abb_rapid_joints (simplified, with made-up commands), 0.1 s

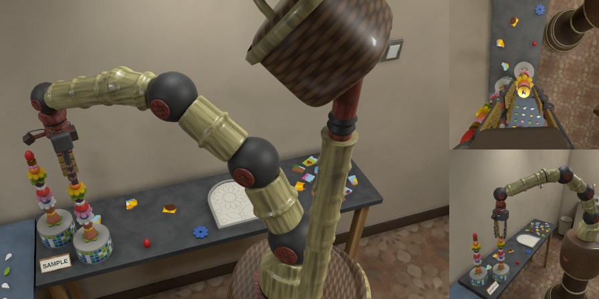R joints 9 30 18 63 0 68 126, 735 -108 1112, 0 -1 -100, -71 70 0, 40. Torso joints 265. Base. Camera -21 705 2047, 24 -73 -64, -95 -30 -1
MoveAbsJ [8.7,29.9,18.4,63.2,-0.3,68.2,125.9], v10, fine, tool0;
g_MoveTo 40.4;
Set_torso [264.9];
Set_base [0.0,0.0,0.0];

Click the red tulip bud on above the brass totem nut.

MoveAbsJ [8.7,29.7,18.0,62.9,-0.3,69.0,125.9], v20, fine, tool0;
Set_base [0.2,0.1,0.0];
